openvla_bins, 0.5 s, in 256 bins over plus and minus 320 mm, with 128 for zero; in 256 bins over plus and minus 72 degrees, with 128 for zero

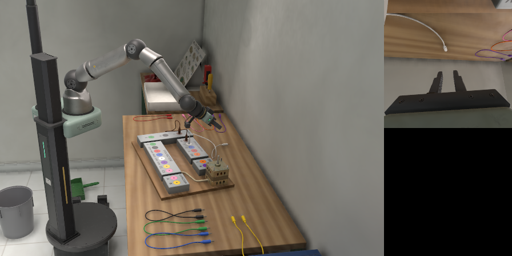R 127 -13 1944, 65 46 60, -45 -40 80, 26. Base. Camera 1805, 5 -90 -43

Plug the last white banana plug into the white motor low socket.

132 144 139 128 128 129 60 128 128 128
